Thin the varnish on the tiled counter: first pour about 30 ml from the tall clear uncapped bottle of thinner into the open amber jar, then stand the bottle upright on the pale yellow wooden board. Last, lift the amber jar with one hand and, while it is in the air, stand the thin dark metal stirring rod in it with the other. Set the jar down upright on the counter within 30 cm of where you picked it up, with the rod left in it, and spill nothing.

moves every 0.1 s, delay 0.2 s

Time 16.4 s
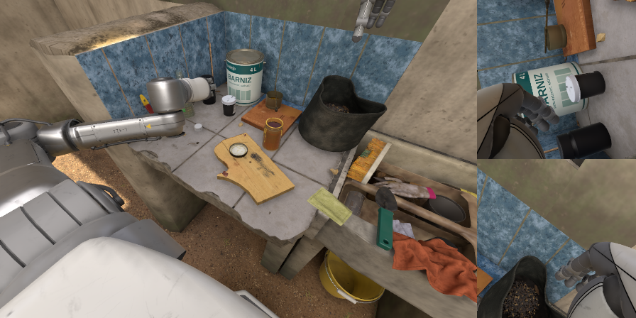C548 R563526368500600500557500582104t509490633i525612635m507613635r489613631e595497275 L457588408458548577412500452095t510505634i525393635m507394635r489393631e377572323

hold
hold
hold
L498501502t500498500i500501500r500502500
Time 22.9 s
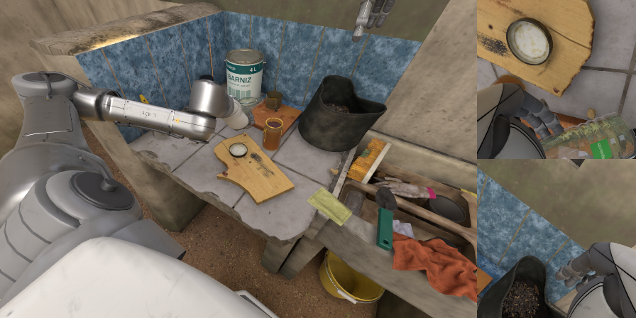C548 R563526368500600500557500582104t509490633i525612635m507613635r489613631e594497275 L499594394516521596448418526049t513482634i525416635m507416635r489418631e395555344

L505499496500504517500t496481496
L503498497501504515500t496481496
L502498498501503513500t496481496
L501498498501502510500t496481496
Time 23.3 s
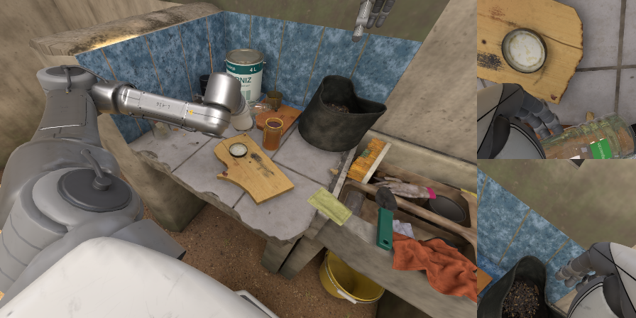C548 R563526368500600500557500582104t509490633i525612635m507613635r489613631e594497275 L503594393519526595475408530049t513482634i525416635m507416635r489418631e404554350

L501498498500501507500t496481496
Lt496481496
Lt496481496
Lt502477496i498515498m499506499r500503499
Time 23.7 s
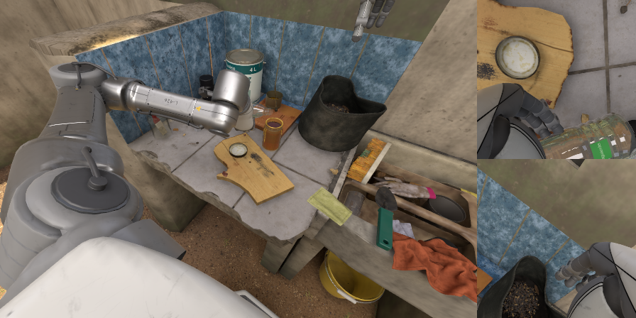C548 R563526368500600500557500582104t509490633i525612635m507613635r489613631e594497275 L503594393519528594488405530049t513482634i525416635m507416635r489418631e409554353

Lt502477496
Lt502478496
Lt502478495m500506499r500503500
Lt502478495
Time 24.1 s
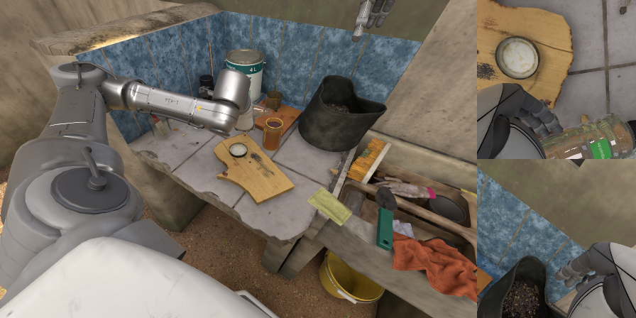C548 R563526368500600500557500582104t509490633i525612635m507613635r489613631e594497275 L503594393519528594488405530049t513481634i524416636m506416635r489417631e409553354

Lt502478495
Lt502478496
Lt502478496
Lt502478496
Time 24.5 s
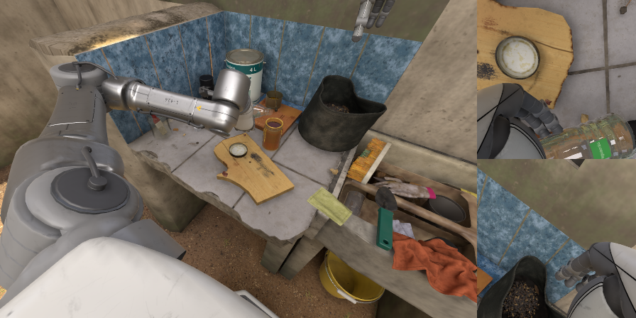C548 R563526368500600500557500582104t509490633i525612635m507613635r489613631e594497275 L503594393518528594488405530048t514480634i524416636m506416635r489417631e409553354

L500498498501500501500t502478495
L501497496503500503500t502478495
L502496496504500505500t502478495
L502495497504500506500t502478495m500507499
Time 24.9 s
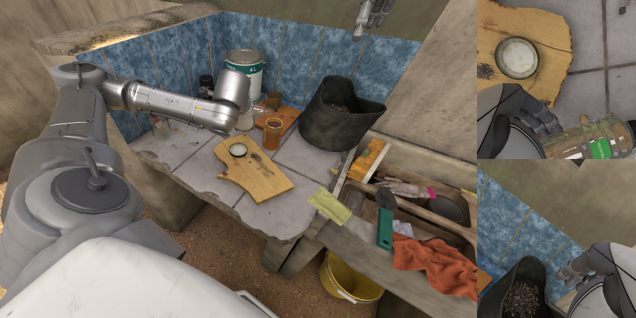C548 R563526368500600500557500582104t509490633i525612635m507613635r489613631e594497275 L503594393518527595489405529048t513480634i524416636m506416635r489417631e409554354

L501495498505500506500t502478495
L501495498505500506500t502478495
L501496498504500505500t502478496
L501496498503500504500t502478496
